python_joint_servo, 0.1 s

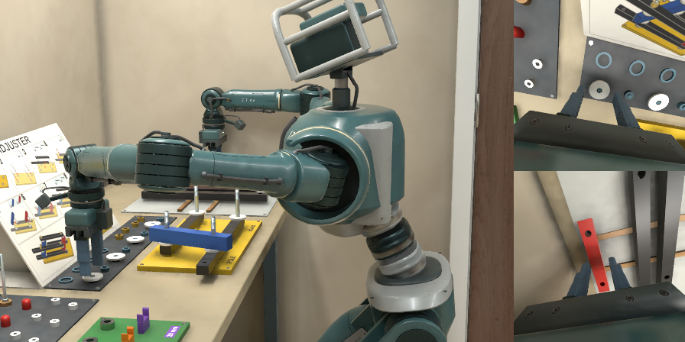R joints 121 73 -120 76 -82 92 0, 444 -539 72, -1 0 -100, -1 100 0, 35. L joints 107 45 -110 93 -78 82 -135, 499 240 40, 0 0 -100, 1 -100 0, 51. Torso joints 248. Base. Camera -96 1515 516, 19 -96 -21, -98 -19 -2
right.servo_j([2.112, 1.279, -2.101, 1.324, -1.424, 1.608, -0.002])
right.gripper.move(0.035)
left.servo_j([1.870, 0.788, -1.914, 1.616, -1.365, 1.436, -2.353])
left.gripper.move(0.051)
torso.move(0.248)
base.move(0.000, 0.000, 0.000)

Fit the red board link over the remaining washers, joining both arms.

right.servo_j([2.093, 1.276, -2.102, 1.301, -1.429, 1.587, -0.025])
